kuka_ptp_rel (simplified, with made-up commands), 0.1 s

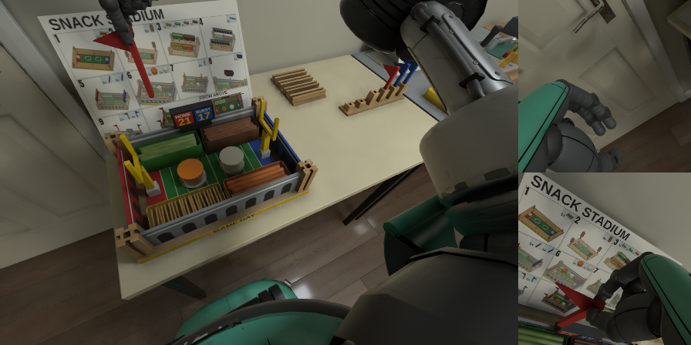R joints 109 22 -76 93 63 -102 77, 547 -23 301, -1 -1 -100, 97 -23 0, 0, tips 22 40 125, 21 60 126, 7 43 74, -10 40 66, -22 39 60. L joints 94 104 -59 120 94 -78 19, 401 420 292, -2 -2 -100, -100 0 2, 22, tips 15 -28 124, 24 -65 126, 6 -65 126, -10 -40 66, -21 -39 59. Torso joints 223. Base. Head -26 48. Camera 133 -34 462, 48 -29 -82, -43 -90 7

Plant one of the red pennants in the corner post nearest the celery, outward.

R: PTP_REL {A1 0.28, A2 -3.37, A3 -0.38, A4 -3.06, A5 0.09, A6 1.67, A7 -1.64}
L: PTP_REL {A1 -0.18, A2 0.14, A3 -0.33, A4 0.14, A5 -0.12, A6 0.38, A7 0.00}
L: GRIP(22.2)
SET_torso({t1 1.9})
